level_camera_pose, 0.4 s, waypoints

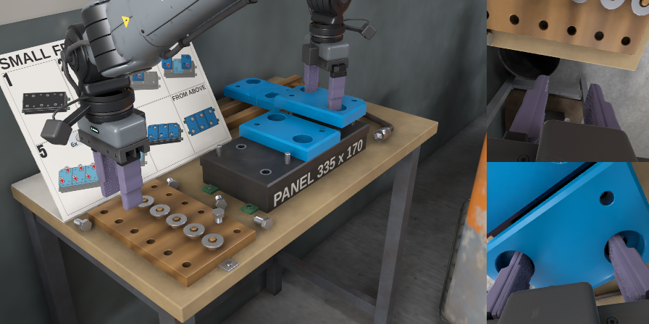R 159 416 1026, 0 100 0, -41 0 91, 82. L -180 399 637, 0 100 0, 74 0 -68, 41. Base. Camera 511, -1 48 88, 100 1 0
R540604507500600500459500591082 L455600409500600500574500432041 B500500500

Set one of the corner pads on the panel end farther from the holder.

R539604507500600500460500591072
